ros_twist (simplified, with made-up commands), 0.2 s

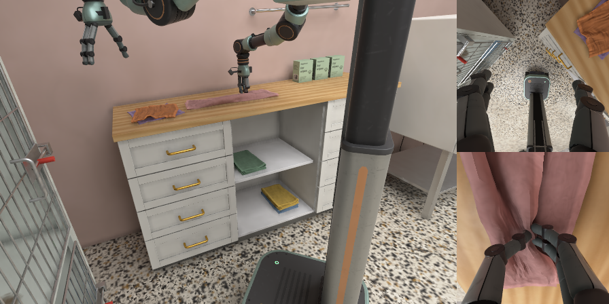R 454 -592 907, -1 0 -100, 71 -70 -1, 0, tips 0 -10 147, 12 5 148, -12 5 148. L 640 92 1182, 0 0 -100, 0 -100 0, 126, tips 0 75 145, 12 -74 147, -12 -74 147. Camera -54 730 1249, 39 -81 -44, -91 -40 -7

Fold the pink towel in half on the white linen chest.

right_twist: {linear: {x: 0.006, y: -0.003, z: 0.017}, angular: {x: -0.13, y: -0.11, z: 0.00}}
right_gripper: {position: 0.000}
right_thumb: {thumb_x: 0.000, thumb_y: 0.000, thumb_z: 0.000}
right_index: {index_x: 0.000, index_y: 0.000, index_z: 0.000}
right_middle: {middle_x: 0.000, middle_y: 0.000, middle_z: 0.000}
left_twist: {linear: {x: 0.000, y: 0.000, z: 0.000}, angular: {x: 0.00, y: 0.00, z: 0.00}}
left_gripper: {position: 0.126}
left_thumb: {thumb_x: 0.000, thumb_y: 0.000, thumb_z: 0.000}
left_index: {index_x: 0.000, index_y: 0.000, index_z: 0.000}
left_middle: {middle_x: 0.000, middle_y: 0.000, middle_z: 0.000}
